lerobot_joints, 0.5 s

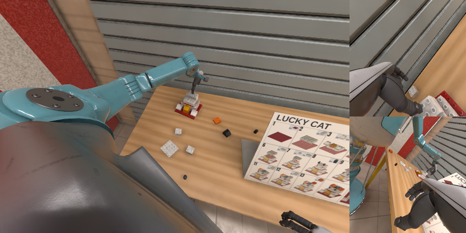R joints 3 57 -13 118 91 -63 -59, 343 -230 80, 3 17 -98, 17 97 17, 60, tips 15 10 125, 21 84 126, 4 85 125. L joints 53 41 -39 76 33 -67 38, 629 383 107, 0 0 -100, -96 -30 0, 47, tips 15 -4 125, 15 -89 125, 6 -44 74. Torso joints 299. Base. Head 45 52. Camera 124 53 587, 43 43 -79, 71 -71 0
{"right_j1.pos": 3.3, "right_j2.pos": 56.8, "right_j3.pos": -13.5, "right_j4.pos": 118.3, "right_j5.pos": 91.2, "right_j6.pos": -62.5, "right_j7.pos": -58.8, "right_grip.pos": 62, "right_thumb_x.pos": 15.1, "right_thumb_y.pos": 9.5, "right_thumb_z.pos": 124.6, "right_index_x.pos": 21.2, "right_index_y.pos": 83.7, "right_index_z.pos": 125.6, "right_middle_x.pos": 4.1, "right_middle_y.pos": 84.7, "right_middle_z.pos": 125.4, "left_j1.pos": 52.7, "left_j2.pos": 41.5, "left_j3.pos": -38.9, "left_j4.pos": 76.1, "left_j5.pos": 32.5, "left_j6.pos": -66.8, "left_j7.pos": 37.8, "left_grip.pos": 49, "left_thumb_x.pos": 14.9, "left_thumb_y.pos": -4.3, "left_thumb_z.pos": 124.8, "left_index_x.pos": 14.7, "left_index_y.pos": -89.0, "left_index_z.pos": 125.5, "left_middle_x.pos": 6.0, "left_middle_y.pos": -43.7, "left_middle_z.pos": 73.9, "t1.pos": 298.5, "forward.pos": 0.0, "left.pos": 0.0, "turn_left.pos": 0.0, "pan.pos": 45.0, "tilt.pos": 52.1}

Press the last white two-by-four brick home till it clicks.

{"right_j1.pos": 3.7, "right_j2.pos": 56.7, "right_j3.pos": -13.7, "right_j4.pos": 118.2, "right_j5.pos": 91.1, "right_j6.pos": -62.7, "right_j7.pos": -58.6, "right_grip.pos": 62, "right_thumb_x.pos": 14.7, "right_thumb_y.pos": 9.4, "right_thumb_z.pos": 124.6, "right_index_x.pos": 21.1, "right_index_y.pos": 83.8, "right_index_z.pos": 125.7, "right_middle_x.pos": 4.1, "right_middle_y.pos": 84.8, "right_middle_z.pos": 125.4, "left_j1.pos": 51.4, "left_j2.pos": 40.8, "left_j3.pos": -39.1, "left_j4.pos": 74.0, "left_j5.pos": 31.9, "left_j6.pos": -64.2, "left_j7.pos": 37.6, "left_grip.pos": 48, "left_thumb_x.pos": 15.5, "left_thumb_y.pos": -4.3, "left_thumb_z.pos": 123.8, "left_index_x.pos": 14.7, "left_index_y.pos": -89.2, "left_index_z.pos": 125.5, "left_middle_x.pos": 5.7, "left_middle_y.pos": -43.9, "left_middle_z.pos": 73.8, "t1.pos": 298.2, "forward.pos": 0.0, "left.pos": 0.0, "turn_left.pos": 0.0, "pan.pos": 45.0, "tilt.pos": 52.1}
